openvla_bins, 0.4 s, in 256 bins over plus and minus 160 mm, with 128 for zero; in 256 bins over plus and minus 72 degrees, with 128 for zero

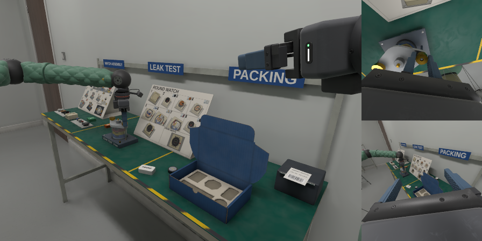R 148 -93 293, -19 -21 96, 97 -20 15, 110. L -272 11 999, -1 95 31, 32 30 -90, 29. Base. Camera 438, 1 -95 -31

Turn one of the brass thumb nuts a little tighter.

128 128 128 128 128 128 255 128 128 127 127 206 154 36 128 128 128
